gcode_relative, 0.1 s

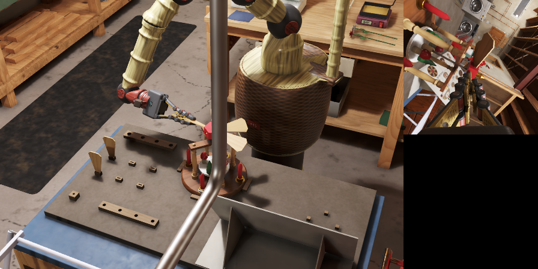R 537 -32 228, -7 100 -2, -53 -2 85, 2. Base. Camera 1538 907 1245, -59 -52 -62, -65 76 -3

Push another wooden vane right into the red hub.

G91 G1 X-2.7 Y-0.4 Z0.1 A-0.2 B0.0 C-1.7 S0.0
